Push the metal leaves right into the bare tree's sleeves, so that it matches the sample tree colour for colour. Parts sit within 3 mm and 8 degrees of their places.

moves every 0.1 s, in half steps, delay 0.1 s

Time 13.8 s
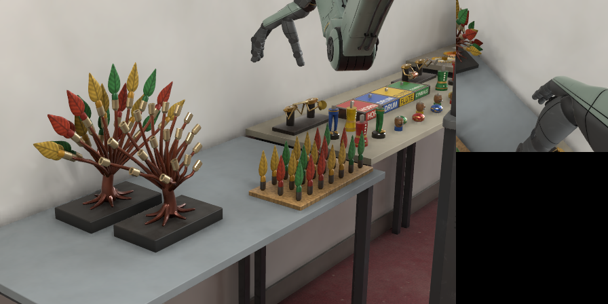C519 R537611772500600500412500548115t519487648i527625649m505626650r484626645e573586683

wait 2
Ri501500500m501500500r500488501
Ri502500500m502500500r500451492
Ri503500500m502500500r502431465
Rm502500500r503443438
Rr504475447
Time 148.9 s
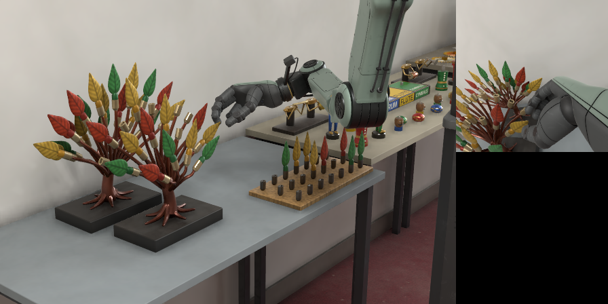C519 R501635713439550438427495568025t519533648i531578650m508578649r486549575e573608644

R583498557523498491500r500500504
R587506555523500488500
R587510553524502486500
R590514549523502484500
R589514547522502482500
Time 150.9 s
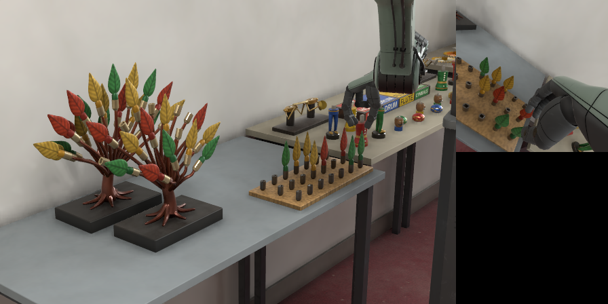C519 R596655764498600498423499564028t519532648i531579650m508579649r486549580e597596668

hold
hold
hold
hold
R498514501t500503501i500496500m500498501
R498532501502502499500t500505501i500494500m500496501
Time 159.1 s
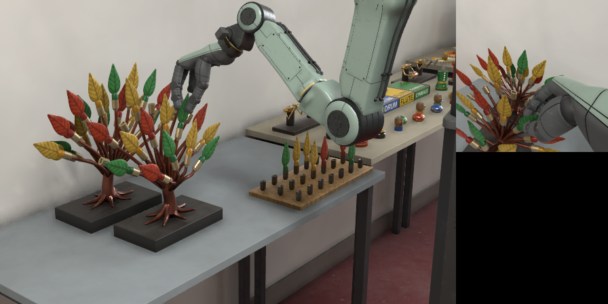C519 R476619685473593475423495563007t519542649i531568650m508570650r486552567e566612628

R500496500r500499507
R505482504t500497500i499504500m500504500r500499506
R512464512t500493500i499507500m500507500r500499504
R522458524501500502500t500493500i500507500m500507500
R531464540502500503500i500504500r500500501
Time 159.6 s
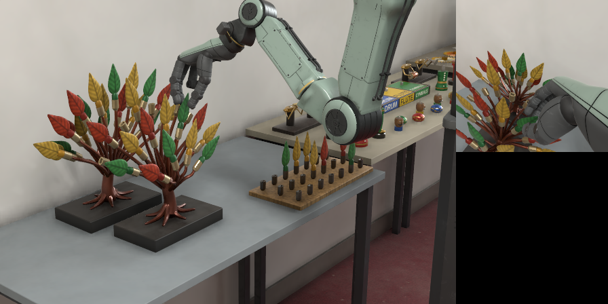C519 R477615686473593475423495563019t519537649i531575650m508576650r487549579e565611629

R543486556504500500500
R554508570505500497500
R559528572507500496500
R562538568508502493500
R560544562507502491500
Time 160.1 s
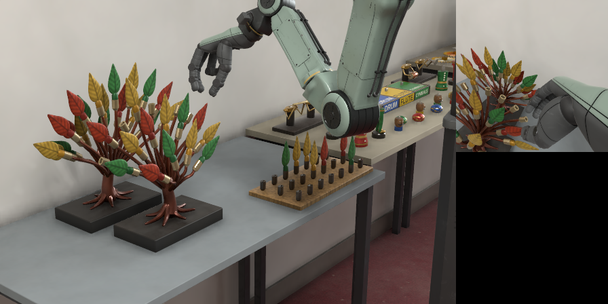C519 R490613702474594479423493563027t519533649i531579650m508580650r486549579e566610636

R560548557507502489500
R562550556507502489500
R563552555507502489500
R563554551507502489500
R564554548507500489500
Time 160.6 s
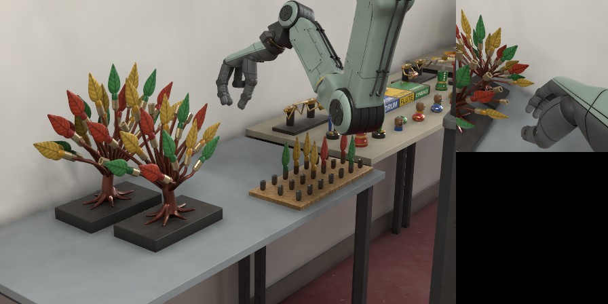C519 R508627719482597485423496564027t519533649i531579650m508580650r486549579e570610639

R564554548507500489500
R564554548510502489500
R565554547510502489500
R567554546510502489500
R563552544510500489500
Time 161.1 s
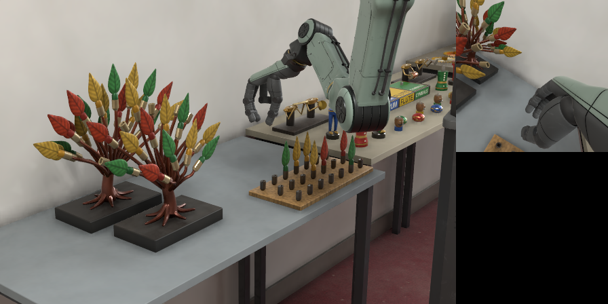C519 R526643733491599492423499564027t519533649i531579650m508580650r486549579e573610641

R559548540510500489500
R546536531508502490500
R531524521508502493500
R516512511
hold
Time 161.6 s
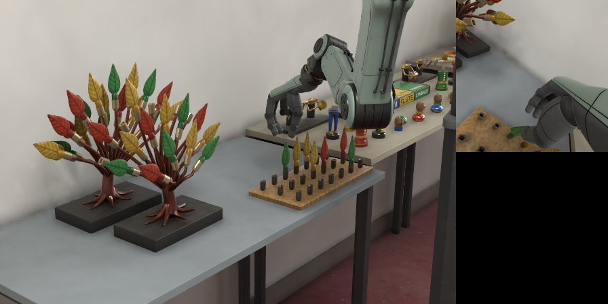C519 R541654743499600499424500565027t519533649i531579650m508580650r486549579e576609643

hold
hold
R500520500t500503500i500499500m500499500
R498544501500498500500t500507500i500495500m500495500
R498558501
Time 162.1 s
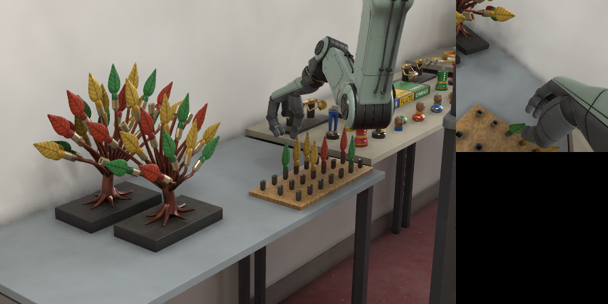C519 R542656744500600500424500565027t519533649i531579650m508580650r486549579e576609643

R500562500t500506500i500495500m500495500
R501556497t500505500i500495500m500495500
R499540498t500505500i500495500m500495500
R500520500t500505500i500495500m500495500
Rt500505500i500495500m500495500
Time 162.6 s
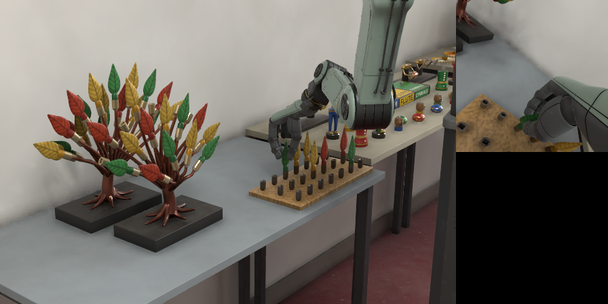C519 R541671744500600500423500564009t520543649i531571650m508571650r486549579e576609643

Rt500505500i500494500m500495500
Rt500500499i500499500m500497500
R500496500t500506498i499498499m500498499
R500478500t501510496i499497498m500497497r500500497
R496456498501498497500t501513496i499495498m500496497
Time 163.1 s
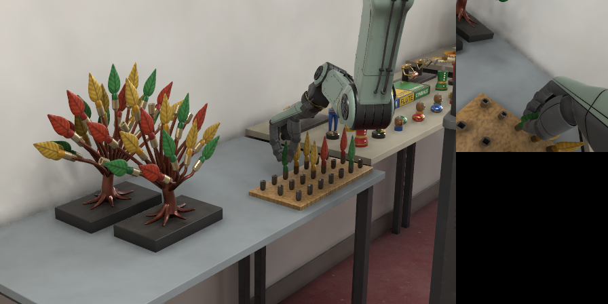C519 R541672744500600500423500564003t520545649i531567650m508567651r486549579e576609643

R483442491498492489500r500500496
R466436486496486481500t501510497r500500497
R445430479496484477500r500500497
R433430470495482475500r500500497
R427430464496482477500r500501497
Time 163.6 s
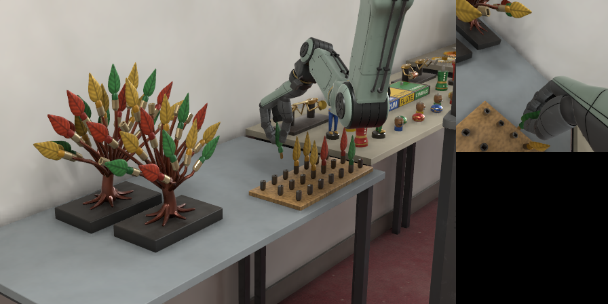C519 R535656741512599499419510557001t520547649i531567650m508567650r487549574e572608645

R424430462498484480500r500501497
R422434458500488484500
R422436458502490487500r500501497
R422438456501490490500
R423440453502490492500
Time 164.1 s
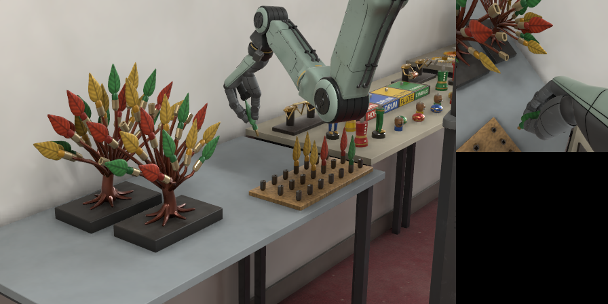C519 R515637730530596502415525546001t520547649i531567650m509567650r486550570e561606648

R425440452506492494500r500501499
R425442452507494496500
R425442452506494499500
R426442451507496500500
R425444449508496502500
